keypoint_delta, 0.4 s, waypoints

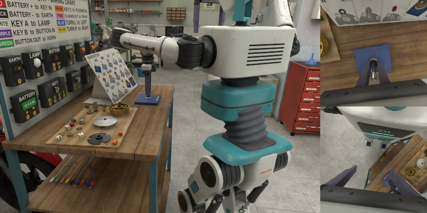R 230 42 1139, 0 100 0, -91 0 -42, 128. L -63 390 1252, 1 100 0, 13 0 99, 25. Base. Camera 1264, 0 36 93, 100 -1 0

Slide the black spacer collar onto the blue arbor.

R500500500 L500506499502499512499499492 B500500500
